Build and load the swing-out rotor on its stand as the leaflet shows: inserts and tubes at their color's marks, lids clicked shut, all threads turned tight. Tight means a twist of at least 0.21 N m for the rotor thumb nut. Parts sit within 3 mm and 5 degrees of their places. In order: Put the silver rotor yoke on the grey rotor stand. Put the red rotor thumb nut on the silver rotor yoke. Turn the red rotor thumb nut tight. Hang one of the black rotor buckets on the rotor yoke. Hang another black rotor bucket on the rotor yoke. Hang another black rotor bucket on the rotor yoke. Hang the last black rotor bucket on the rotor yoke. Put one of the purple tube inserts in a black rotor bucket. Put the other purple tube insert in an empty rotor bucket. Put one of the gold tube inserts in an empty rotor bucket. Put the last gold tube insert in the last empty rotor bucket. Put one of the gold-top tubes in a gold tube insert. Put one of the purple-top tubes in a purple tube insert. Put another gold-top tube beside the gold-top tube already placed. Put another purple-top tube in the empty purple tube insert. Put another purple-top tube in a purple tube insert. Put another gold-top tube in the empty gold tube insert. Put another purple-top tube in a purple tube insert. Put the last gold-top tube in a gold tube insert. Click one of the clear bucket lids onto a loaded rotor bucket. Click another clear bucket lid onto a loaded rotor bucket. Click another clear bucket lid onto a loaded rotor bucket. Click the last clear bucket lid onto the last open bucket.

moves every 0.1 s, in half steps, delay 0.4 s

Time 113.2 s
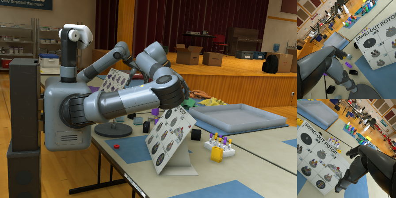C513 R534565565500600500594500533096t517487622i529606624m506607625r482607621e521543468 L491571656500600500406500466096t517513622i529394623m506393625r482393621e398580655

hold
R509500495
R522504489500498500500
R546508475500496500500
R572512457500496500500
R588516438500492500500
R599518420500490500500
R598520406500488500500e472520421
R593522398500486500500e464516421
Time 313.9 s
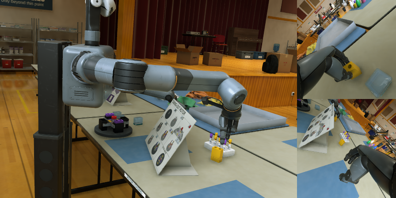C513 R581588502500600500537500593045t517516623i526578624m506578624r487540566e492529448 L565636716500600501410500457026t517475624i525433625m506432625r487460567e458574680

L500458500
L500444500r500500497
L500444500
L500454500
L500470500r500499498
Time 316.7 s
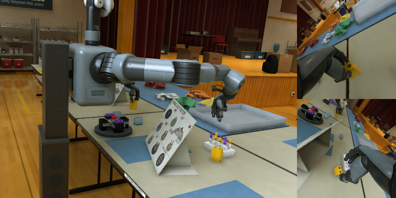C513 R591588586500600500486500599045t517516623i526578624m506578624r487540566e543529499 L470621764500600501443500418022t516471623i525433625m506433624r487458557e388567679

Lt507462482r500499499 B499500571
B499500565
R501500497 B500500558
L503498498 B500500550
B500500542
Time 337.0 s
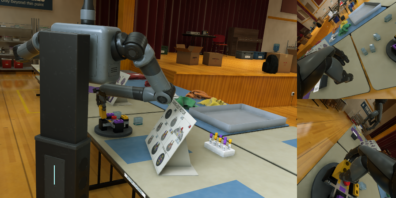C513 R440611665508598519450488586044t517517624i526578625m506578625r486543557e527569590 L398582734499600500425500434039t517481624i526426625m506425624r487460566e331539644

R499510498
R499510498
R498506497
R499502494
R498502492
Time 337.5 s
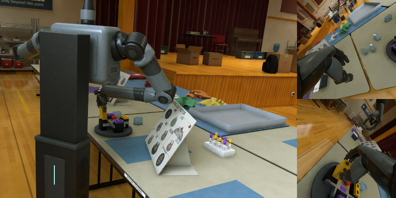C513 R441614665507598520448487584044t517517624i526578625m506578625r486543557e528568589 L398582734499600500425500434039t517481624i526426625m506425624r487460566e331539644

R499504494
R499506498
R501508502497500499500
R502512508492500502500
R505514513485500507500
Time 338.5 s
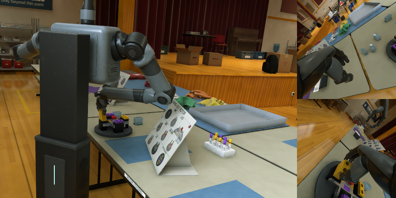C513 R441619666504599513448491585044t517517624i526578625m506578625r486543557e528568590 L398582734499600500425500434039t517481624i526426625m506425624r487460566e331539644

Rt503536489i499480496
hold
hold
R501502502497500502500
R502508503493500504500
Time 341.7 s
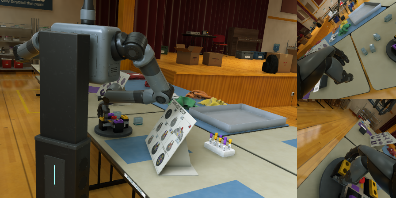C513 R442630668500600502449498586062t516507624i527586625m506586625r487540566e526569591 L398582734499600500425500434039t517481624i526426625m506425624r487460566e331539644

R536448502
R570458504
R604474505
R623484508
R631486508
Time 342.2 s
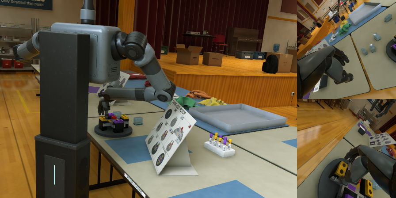C513 R444623668500600502449498586062t516507624i527586625m506586625r487540566e529566592 L398582734499600500425500434039t517481624i526426625m506425624r487460566e331539644

R632486510
R634486510e558420468
R632486510
R632486510499504498500
R633486509497510499500
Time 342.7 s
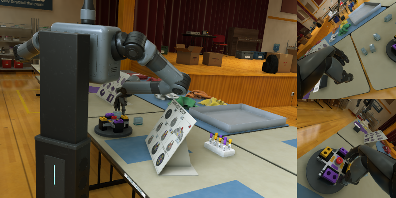C513 R475616670500600502449498586062t516507624i527586625m506586625r487540566e549549581 L398582734499600500425500434039t517481624i526426625m506425624r487460566e331539644

R635486508498514501500
R632486507500520500500
R632488502499524498500
R633490492499528498500
R631492482500530500500
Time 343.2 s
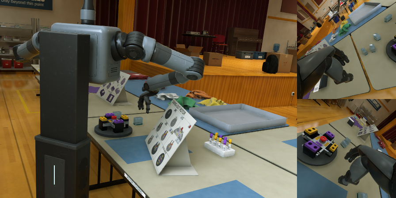C513 R511611672500600502453498588062t516507624i527586625m506586625r487540566e559530574 L398582734499600500425500434039t517481624i526426625m506425624r487460566e331539644

R629496467498532501500e506464464
R626498457497532499500
R624498451499532498500
R620500447500532500500
R623500445500532500500
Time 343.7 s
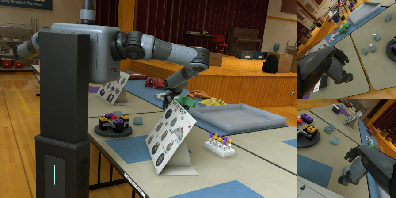C513 R544609671500600502473498596062t516507624i527586625m506586625r487540566e561523567 L398582734499600500425500434039t517481624i526426625m506425624r487460566e331539644

R621500446499530498500
R622500447499526498500
R618504448498522501500
R607514452498518501500
R587526462499512498500
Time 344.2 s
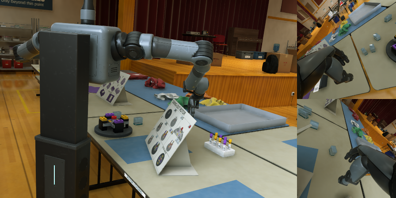C513 R578608658500600501503499600062t516507624i527586625m506586625r487540566e561515558 L398582734499600500425500434039t517481624i526426625m506425624r487460566e331539644

R556544473499508498500
R529554487
R511546496500502500500e497532518
R503530498e498512515
R500514500e498502508
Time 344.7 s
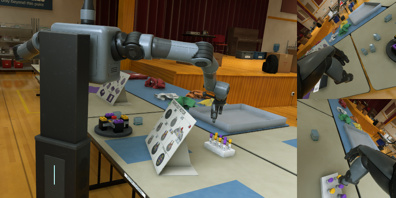C513 R608611644499600501522499598062t516507624i527586625m506586625r487540566e561518557 L398582734499600500425500434039t517481624i526426625m506425624r487460566e331539644

Re498500501
hold
hold
Rt500502500i500497500m500497500
Rt500508500i499492500m500492500
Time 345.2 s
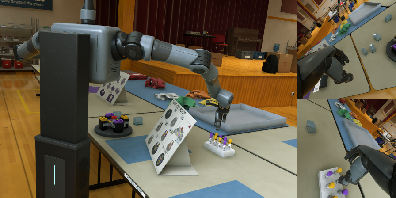C513 R612621643499600501524500597062t516507624i527586625m506586625r487540566e560525561 L398582734499600500425500434039t517481624i526426625m506425624r487460566e331539644

Rt500511500i499488500m500488500
Rt500511500i499488500m500488500
Rt500510500i499488500m500488500
Rt500510500i500495500m500495500
Rt500509500i499495500m500495500
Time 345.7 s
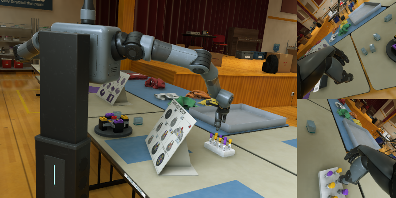C513 R612621643499600501524499597052t516512624i527580625m506581625r487540566e560525561 L398582734499600500425500434039t517481624i526426625m506425624r487460566e331539644

Rt501503499i500496499m500497499
Rt502515496i499489498m500489497r500500498
Rt500501500i500499500m500499500r500500501
Rt501513496i500495498m500495498r500500499
Rt499495502i500504501m500503502r500500501
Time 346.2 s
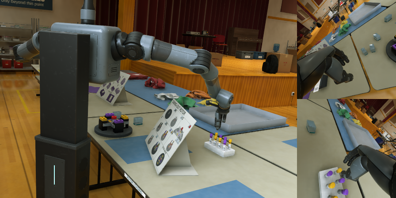C513 R612621643500600501524499597024t516527624i525567625m506567625r487540566e560525561 L398582734499600500425500434039t517481624i526426625m506425624r487460566e331539644

R500502500m500502501
R498514501
R497528499
R497540499
R499546498
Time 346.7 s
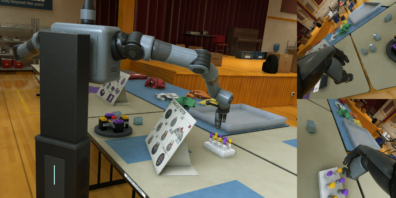C513 R612621643500600501524499597012t517534622i525562624m506563624r487540566e560525561 L398582734499600500425500434039t517481624i526426625m506425624r487460566e331539644

R500538500
R502522499
R501510497
hold
hold
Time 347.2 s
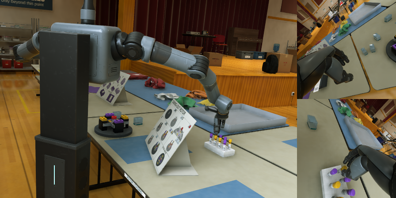C513 R611631643499600501524500597019t517529624i525565625m506565624r487540566e559531563 L398582734499600500425500434039t517481624i526426625m506425624r487460566e331539644

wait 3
Rt500506500i500495500m500495500
hold
Rt500506500i500495500m500495500
Rt500506500i500495500m500495500
Rt500502500i500499500m500499500
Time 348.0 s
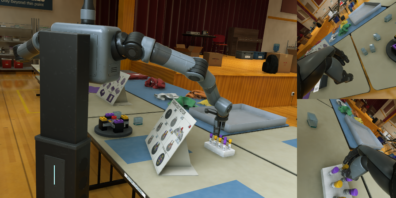C513 R611633643499600501524499597019t517529624i525565625m506565624r487540566e558534565 L398582734499600500425500434039t517481624i526426625m506425624r487460566e331539644

Rt501507498i500497499m500498499r500500499
Rt502512495i500495497m500496497r500500497
Rt502514495i499493498m500494497
R500492500r500500497
R500478500t501513496i499492498m500494498r500500497
R499460503r500500497
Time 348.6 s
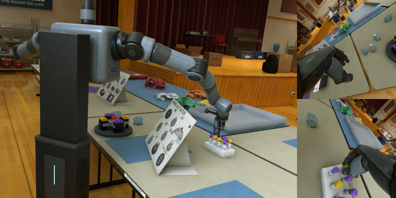C513 R611633643500600501524499597008t516535624i525560625m506560625r487540566e558534565 L398582734499600500425500434039t517481624i526426625m506425624r487460566e331539644

R498446501r500500497
R486444511
R463454532t502513496r500501497
R438462549
R414464563
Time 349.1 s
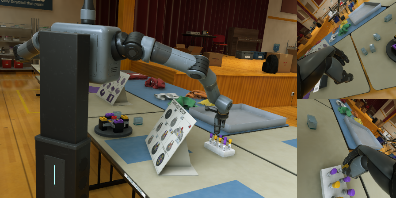C513 R611627643500600501524499597007t516536623i525560625m506559625r487540561e560528562 L398582734499600500425500434039t517481624i526426625m506425624r487460566e331539644

R395466570500502500500r500501499
R385470569
R386470563
R383472561
R381476558e497524523
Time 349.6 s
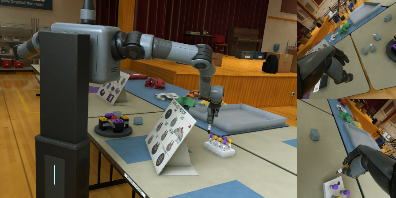C513 R599616652500600500524500597007t516536623i525560625m506559625r487541558e561519561 L398582734499600500425500434039t517481624i526426625m506425624r487460566e331539644

R377478555e496524528
R376478549e494528536
R373480546e491530540
R374484538e487536545
R371486533e483538552
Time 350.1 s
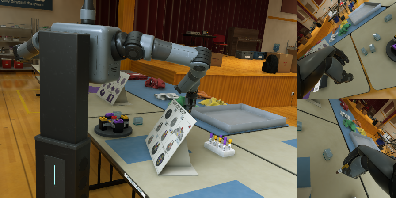C513 R564607671500600500525500597007t516536623i525560625m506559625r487542557e560524565 L398582734499600500425500434039t517481624i526426625m506425624r487460566e331539644

R369488530500500500500e478538557
R368492525
R367498519
R365502511500500500500
R368508502e453542561
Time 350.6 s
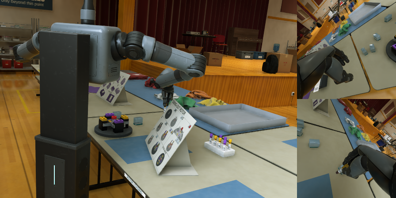C513 R529603682500600500525500597007t516536623i525560625m506559625r487542557e556534578 L398582734499600500425500434039t517481624i526426625m506425624r487460566e331539644

R376512495e450538556
R394518491e452538545
R413522487500500500500e459534532
R441518487e469524519
R462514488e480516510
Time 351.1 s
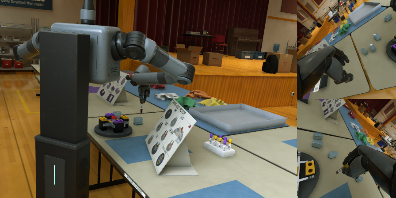C513 R496603686500600500526500597007t516536623i525560625m506559625r487542557e548544592 L398582734499600500425500434039t517481624i526426625m506425624r487460566e331539644

R480510491
hold
hold
hold
R500500500
